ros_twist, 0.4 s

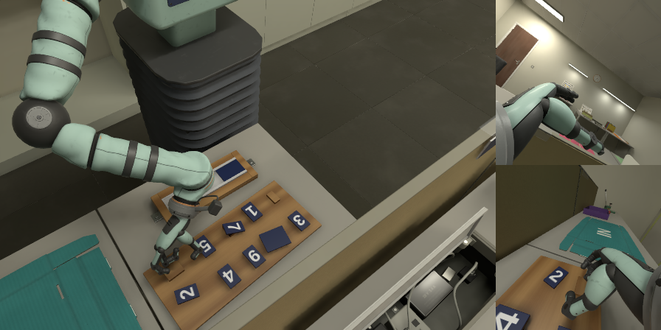R 502 -353 48, 54 -6 -84, -10 -100 1, 31, tips 12 9 91, 13 70 91, 5 36 62. L 465 228 489, 44 -90 3, -85 -42 -30, 81, tips 13 10 103, 18 -89 104, 3 -89 105. Base. Camera 824 -426 798, -48 37 -80, 60 80 0

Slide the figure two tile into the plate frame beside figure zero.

right_twist: {linear: {x: 0.032, y: -0.025, z: -0.013}, angular: {x: 0.02, y: -0.03, z: -0.37}}
right_gripper: {position: 0.031}
right_thumb: {thumb_x: 0.000, thumb_y: 0.000, thumb_z: 0.000}
right_index: {index_x: 0.000, index_y: 0.000, index_z: 0.000}
right_middle: {middle_x: 0.000, middle_y: 0.000, middle_z: 0.000}
left_twist: {linear: {x: 0.000, y: 0.000, z: 0.000}, angular: {x: 0.00, y: 0.00, z: 0.00}}
left_gripper: {position: 0.081}
left_thumb: {thumb_x: 0.000, thumb_y: 0.000, thumb_z: 0.000}
left_index: {index_x: 0.000, index_y: 0.000, index_z: 0.000}
left_middle: {middle_x: 0.000, middle_y: 0.000, middle_z: 0.000}
cmd_vel: {linear: {x: 0.000, y: 0.000}, angular: {z: 0.000}}
